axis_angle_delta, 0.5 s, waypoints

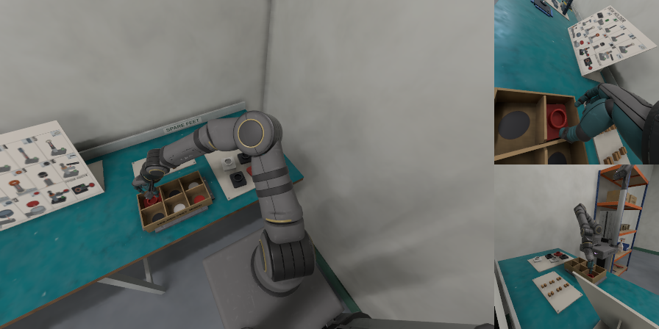R 474 283 874, -4 2 -100, 67 74 -2, 31, tips 12 10 105, 13 69 105, 5 37 60. Base. Camera 7 125 1484, 54 -28 -79, -46 -89 0

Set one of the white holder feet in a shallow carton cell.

position: 1.2 -11.9 2.1; rotation: -0.03 -0.01 -1.00 35.1; gripper: 3.2; thumb: 0.0 -0.1 0.0; index: 0.0 0.1 0.0; middle: 0.0 0.0 0.2
base: 0.0 0.0 0.0
